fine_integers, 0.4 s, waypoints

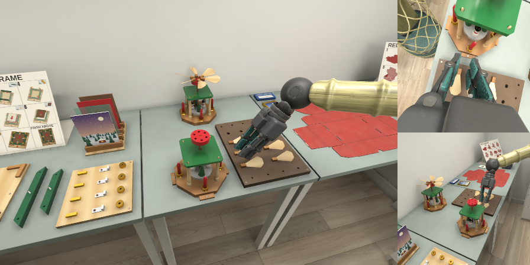R 599 -60 111, -21 50 -84, 92 38 0, 24. Camera 133 13 575, 74 13 -66, 17 -99 0
59911,-6017,11064,-14635,-21952,-4262,2377

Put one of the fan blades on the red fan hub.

60224,-6473,4934,-14379,-22038,-4178,2376
